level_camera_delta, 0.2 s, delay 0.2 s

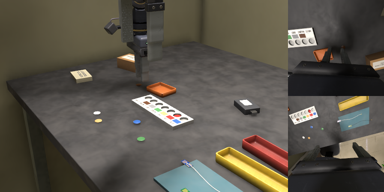R -11 153 567, 0 100 0, 38 0 -93, 110. L -16 351 960, 0 100 0, -38 0 93, 30. Camera 393, -1 40 92, 100 3 0

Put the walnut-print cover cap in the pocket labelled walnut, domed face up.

R500500500500500500500 L489509526500500500500
